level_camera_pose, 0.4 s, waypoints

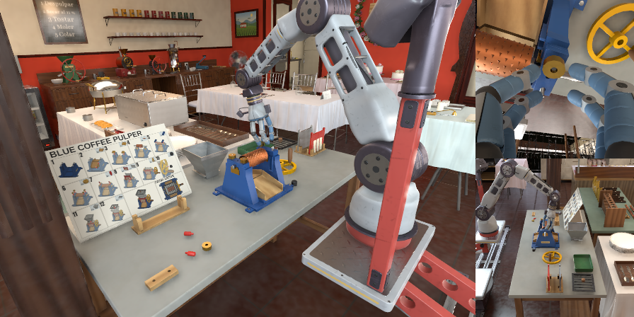R 98 360 1063, 24 96 -11, 42 0 91, 32, tips 18 -24 147, 18 24 147, -18 24 146, -18 -24 147. Base. Camera 550, -1 38 92, 100 3 0
R524590516524596489542500591032t500500500i500500500m500500500r500500500 B500500500

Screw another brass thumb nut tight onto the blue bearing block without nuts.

R524590520522597514446500584032m500499500r500500499
